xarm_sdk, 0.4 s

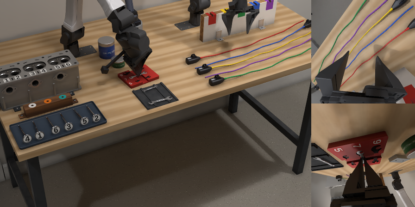R 345 -137 799, -6 51 -86, -99 -11 1, 5. L 379 296 888, 37 -5 -93, -78 -56 -28, 75. Camera 1861 -851 1883, -72 37 -59, 46 89 0
right.set_servo_cartesian([344.8, -137.1, 798.7, 179.2, 30.6, -84.3])
right.set_gripper_position(60)
left.set_servo_cartesian([378.7, 296.3, 887.8, -163.1, -14.4, -58.3])
left.set_gripper_position(850)

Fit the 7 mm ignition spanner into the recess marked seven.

right.set_servo_cartesian([344.3, -137.2, 798.9, 179.0, 30.6, -84.4])
right.set_gripper_position(230)
